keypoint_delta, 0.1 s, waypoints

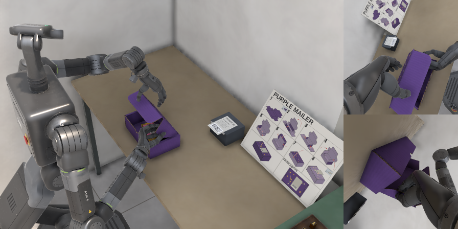R -50 1266 1288, 81 -2 59, -58 11 81, 0, tips 15 34 123, 21 46 124, 5 46 121, -11 52 119, -27 49 109. L -101 1164 1375, -23 97 2, -97 -23 7, 75, tips 15 -1 125, 21 -91 126, 4 -91 126, -13 -92 121, -28 -94 108. Base. Camera 2166, 0 67 74, 100 0 0

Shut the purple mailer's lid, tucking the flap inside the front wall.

R500503499501502501501502501t504536482i496469479m500498498r500500500l499501500 L500499501504502499496500499t500500500i500500500m500500500r500500500l500500500 B500500500
